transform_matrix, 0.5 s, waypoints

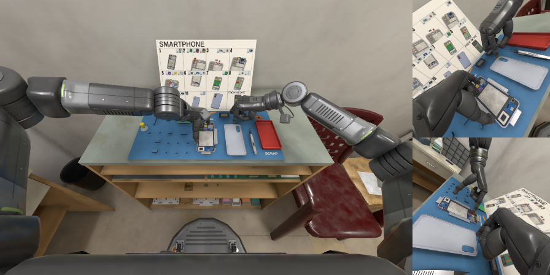R 506 -120 64, 9 33 -94, 24 91 34, 0, tips 21 45 80, 18 48 125, 6 44 75, -10 40 66, -23 39 60. L 458 13 56, -9 -14 -99, -89 46 1, 59, tips 16 4 125, 15 -98 126, 7 -43 74, -10 -41 65, -22 -40 59. Base. Head 0 50. Camera 89 -1 495, 61 0 -79, 0 -100 0
right matrix: -0.966 0.243 0.090 0.506 0.259 0.908 0.331 -0.120 -0.001 0.343 -0.939 0.064; gripper: 0.000; thumb: 0.021 0.045 0.080; index: 0.018 0.048 0.125; middle: 0.006 0.044 0.075; ring: -0.010 0.040 0.066; little: -0.023 0.039 0.060
left matrix: -0.448 -0.890 -0.088 0.458 -0.879 0.456 -0.141 0.013 0.166 0.014 -0.986 0.056; gripper: 0.059; thumb: 0.016 0.004 0.125; index: 0.015 -0.098 0.126; middle: 0.007 -0.043 0.074; ring: -0.010 -0.041 0.065; little: -0.022 -0.040 0.059
base: 0.000 0.000 0.000
head: -0.002 0.874

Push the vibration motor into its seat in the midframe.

right matrix: -0.966 0.243 0.090 0.506 0.259 0.908 0.330 -0.120 -0.001 0.342 -0.940 0.064; middle: 0.006 0.043 0.075; little: -0.022 0.038 0.060
left matrix: 0.004 -1.000 0.010 0.570 -1.000 -0.004 -0.001 0.098 0.001 -0.010 -1.000 0.054; gripper: 0.060; thumb: 0.015 0.005 0.124; ring: -0.010 -0.041 0.066; little: -0.021 -0.039 0.060
head: -0.004 0.872
